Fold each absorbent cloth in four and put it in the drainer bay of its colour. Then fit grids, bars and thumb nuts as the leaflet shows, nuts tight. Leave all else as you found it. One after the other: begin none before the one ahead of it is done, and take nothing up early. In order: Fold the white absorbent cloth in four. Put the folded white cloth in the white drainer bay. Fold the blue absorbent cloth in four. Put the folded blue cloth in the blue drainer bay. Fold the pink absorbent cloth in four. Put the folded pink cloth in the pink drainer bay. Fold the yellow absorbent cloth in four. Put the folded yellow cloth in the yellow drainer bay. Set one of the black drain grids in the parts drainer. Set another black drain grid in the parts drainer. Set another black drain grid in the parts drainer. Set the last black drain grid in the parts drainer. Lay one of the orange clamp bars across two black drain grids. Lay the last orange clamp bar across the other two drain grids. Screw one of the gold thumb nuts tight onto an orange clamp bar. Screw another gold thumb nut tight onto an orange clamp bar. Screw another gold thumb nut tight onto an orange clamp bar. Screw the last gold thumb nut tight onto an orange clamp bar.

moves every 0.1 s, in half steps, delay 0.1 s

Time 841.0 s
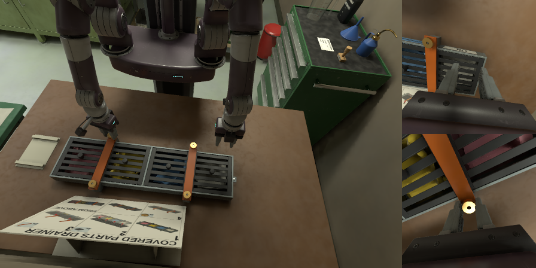C557 R423688363500600500406500533027e425569396 L537668345500600500600500491042e530551382

hold
hold
hold
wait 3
R500500502500516500500
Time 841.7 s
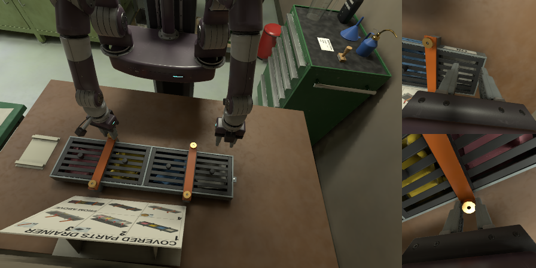C557 R423688363500600500406500533027e425569396 L537668345500600500600500491042e530551382

R500502502500544500500
R500502502500572500500
R500502502500594500500
R500502502500604498500
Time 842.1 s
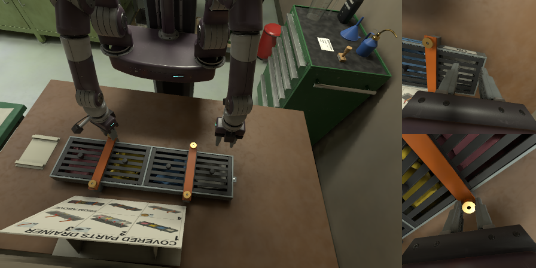C557 R423688363500600500424500565027e425569395 L537668345500600500600500491042e530551382

R500502502500608498500
R500502502500608500500
R500502502500608500500
R500502502500610498500e500506504
